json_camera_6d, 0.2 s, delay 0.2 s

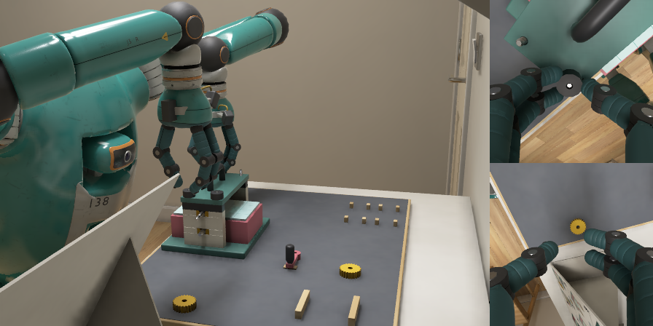R -89 26 928, 3 96 27, 86 12 -50, 24, tips 0 -21 146, 12 20 146, -12 20 147. L -64 6 1257, 2 96 27, -91 13 -39, 15, tips 0 17 145, 12 -16 146, -12 -15 146. Base. Camera 1285, -2 -96 -27
{"right": {"position": [-0.089, 0.026, 0.928], "rotation": [0.508, -0.249, 0.824, 0.861, 0.118, -0.495], "gripper": 0.024, "thumb": [0.000, -0.021, 0.146], "index": [0.012, 0.020, 0.146], "middle": [-0.012, 0.020, 0.147]}, "left": {"position": [-0.064, 0.006, 1.257], "rotation": [0.410, 0.244, -0.879, -0.912, 0.128, -0.390], "gripper": 0.015, "thumb": [0.000, 0.017, 0.145], "index": [0.012, -0.016, 0.146], "middle": [-0.012, -0.015, 0.146]}, "base": [0.000, 0.000, 0.000]}

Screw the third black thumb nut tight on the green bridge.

{"right": {"position": [-0.089, 0.027, 0.928], "rotation": [0.508, -0.249, 0.824, 0.861, 0.119, -0.495], "gripper": 0.025, "thumb": [0.000, -0.021, 0.146], "index": [0.012, 0.020, 0.146], "middle": [-0.012, 0.021, 0.147]}, "left": {"position": [-0.063, 0.005, 1.258], "rotation": [-0.463, 0.249, -0.850, -0.886, -0.106, 0.451], "gripper": 0.000, "thumb": [0.000, 0.001, 0.139], "index": [0.012, -0.004, 0.142], "middle": [-0.012, -0.003, 0.142]}, "base": [0.000, 0.000, 0.000]}
